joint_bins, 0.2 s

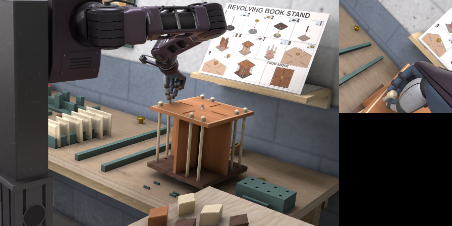R joints 95 13 -117 99 46 -54 91, 519 73 277, 2 4 -100, 95 31 3, 9, tips 12 26 104, 20 47 105, 5 47 105, -9 36 47, -18 35 43. Torso joints 786. Base. Camera -661 -1161 696, 67 70 -27, 73 -68 6

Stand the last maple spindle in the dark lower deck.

123 127 127 125 124 129 129 0 129 127 129 129 129 128 128 129 129 128 128 128 128 128 128 128 128 128 128
